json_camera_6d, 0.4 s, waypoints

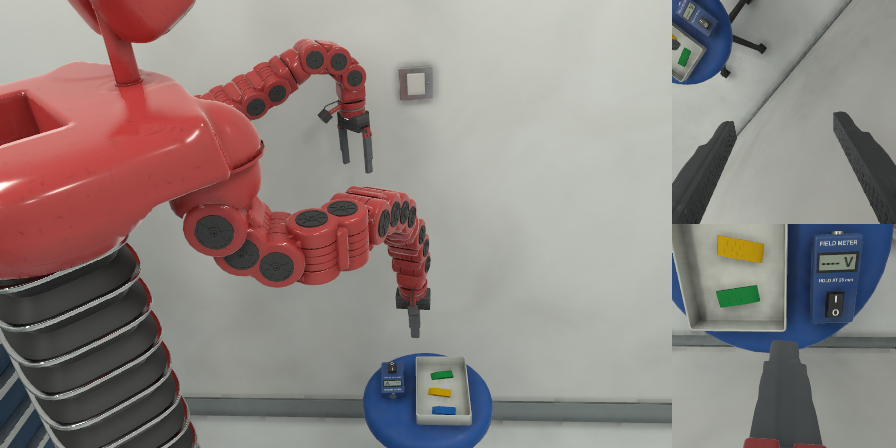R 201 275 1483, 12 81 57, -98 -1 22, 0. L 55 -157 1517, 10 86 50, -62 -34 71, 80. Camera 1705, -10 -86 -50
{"right": {"position": [0.201, 0.275, 1.483], "rotation": [-0.184, 0.587, -0.789, -0.976, -0.013, 0.218], "gripper": 0.000}, "left": {"position": [0.055, -0.157, 1.517], "rotation": [-0.777, 0.381, -0.501, -0.621, -0.336, 0.708], "gripper": 0.080}}

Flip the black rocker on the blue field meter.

{"right": {"position": [0.136, 0.309, 1.485], "rotation": [-0.060, 0.596, -0.800, -0.992, 0.052, 0.114], "gripper": 0.000}, "left": {"position": [0.055, -0.157, 1.517], "rotation": [-0.777, 0.380, -0.501, -0.621, -0.337, 0.708], "gripper": 0.080}}
